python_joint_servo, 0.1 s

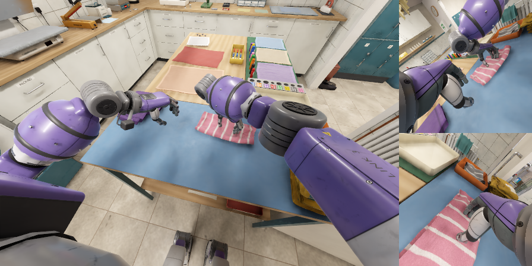R joints 88 -7 -89 43 53 -109 144, 532 -30 26, 0 0 -100, -7 -100 0, 52, tips 15 13 125, 21 81 126, 4 80 126, -13 81 121. L joints 23 56 -9 128 58 -57 4, 435 199 133, 21 -15 -97, -79 55 -26, 40, tips 15 -19 124, 21 -74 125, 4 -74 125, -13 -75 122. Torso joints 496. Base. Camera 121 16 500, 58 13 -80, 21 -98 0
right.servo_j([1.530, -0.123, -1.552, 0.747, 0.928, -1.904, 2.514])
right.gripper.move(0.052)
right.move_thumb(0.015, 0.013, 0.125)
right.move_index(0.021, 0.081, 0.126)
right.move_middle(0.004, 0.080, 0.126)
right.move_ring(-0.013, 0.081, 0.121)
left.servo_j([0.407, 0.978, -0.162, 2.240, 1.019, -0.996, 0.066])
left.gripper.move(0.040)
left.move_thumb(0.015, -0.019, 0.124)
left.move_index(0.021, -0.074, 0.125)
left.move_middle(0.004, -0.074, 0.125)
left.move_ring(-0.013, -0.075, 0.122)
torso.move(0.496)
base.move(0.000, 0.000, 0.000)

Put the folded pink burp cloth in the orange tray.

right.servo_j([1.511, -0.145, -1.558, 0.701, 0.912, -1.874, 2.502])
right.move_ring(-0.012, 0.081, 0.121)
